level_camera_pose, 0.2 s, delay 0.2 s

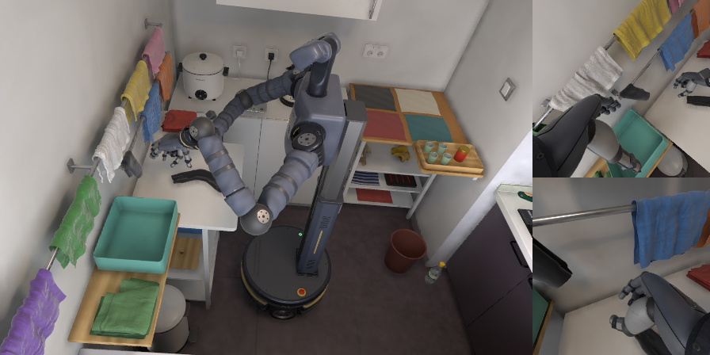R -310 1195 1182, -47 72 -50, -77 -7 63, 20, tips 15 23 125, 16 71 125, 6 44 74, -10 40 66, -21 39 60. L -227 927 933, -8 100 3, 93 8 -36, 96, tips 15 12 123, 21 -106 124, 4 -106 125, -13 -107 122, -28 -103 103. Base. Camera 1370, 7 73 68, 100 -9 0
R422799545453572450423493563020t500500500i500500500m500500500r500500500l500500500 L443732483492600503593508464096t500500500i500500500m500500500r500500500l500500500 B500500500

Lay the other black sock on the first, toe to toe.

R419794542445561443429500570020l500500499 Ll500499499
